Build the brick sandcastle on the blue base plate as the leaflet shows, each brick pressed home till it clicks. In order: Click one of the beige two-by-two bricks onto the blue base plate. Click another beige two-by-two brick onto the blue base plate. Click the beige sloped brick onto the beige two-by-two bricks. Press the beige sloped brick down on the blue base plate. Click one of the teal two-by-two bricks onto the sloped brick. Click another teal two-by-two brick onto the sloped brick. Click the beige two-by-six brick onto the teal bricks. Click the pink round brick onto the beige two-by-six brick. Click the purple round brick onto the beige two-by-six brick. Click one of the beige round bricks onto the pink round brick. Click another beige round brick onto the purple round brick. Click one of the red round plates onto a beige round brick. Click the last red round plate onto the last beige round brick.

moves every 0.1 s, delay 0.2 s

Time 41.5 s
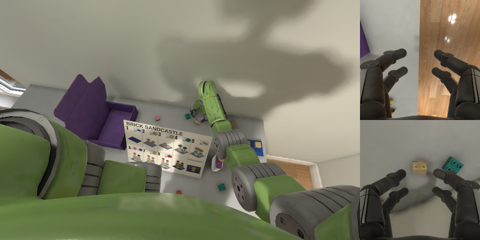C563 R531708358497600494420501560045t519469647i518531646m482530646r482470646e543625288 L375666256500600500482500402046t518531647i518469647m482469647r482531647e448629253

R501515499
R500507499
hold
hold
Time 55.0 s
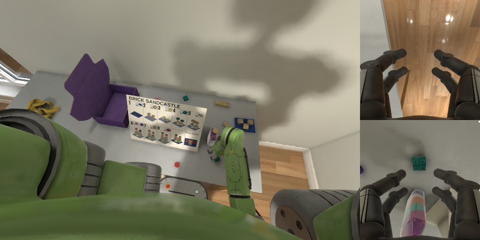C563 R552701298501600500405500468046t518469647i518531647m482531647r482469646e550635221 L375666256500600500482500402046t518531647i518469647m482469647r482531647e447630253

R501523501500500501500
R502530501
R501530501
R501524500
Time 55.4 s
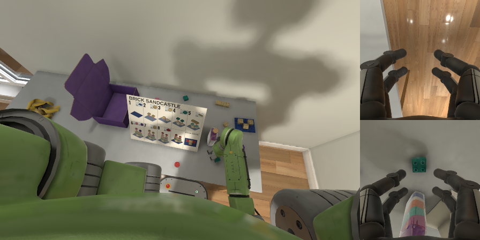C563 R552707299500600499405500468046t518469647i518531647m482531647r482469646e550637223 L375666256500600500482500402046t518531647i518469647m482469647r482531647e448630253

R500515499501500500500
R500507499
hold
hold
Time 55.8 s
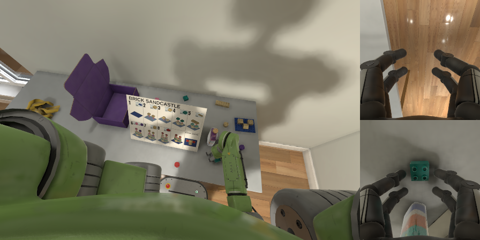C563 R552716299500600500405500468046t518469647i518531647m482531647r482469646e550638223 L375666256500600500482500402046t518531647i518469647m482469647r482531647e447630253

Rt500503500i500497500m500497500r500502500
Rt500508500i500492500m500492500r500508500
Rt500512500i500488500m500488500r500512500
R501500499t500512500i500488500m500488500r500512500
